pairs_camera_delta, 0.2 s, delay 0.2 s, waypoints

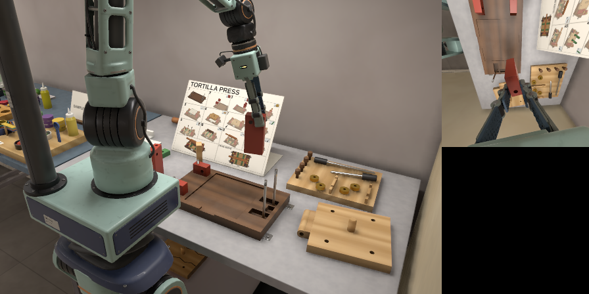R 108 -83 976, 25 89 37, 30 -43 85, 25. Base. Camera 1500, 0 -89 -45

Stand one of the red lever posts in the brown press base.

position x=+44 y=+29 z=-43 rotation rx=-0.3 ry=+13.1 rz=+6.1 grip=-25 | base forward=+0 left=+0 turn_left=+0.0
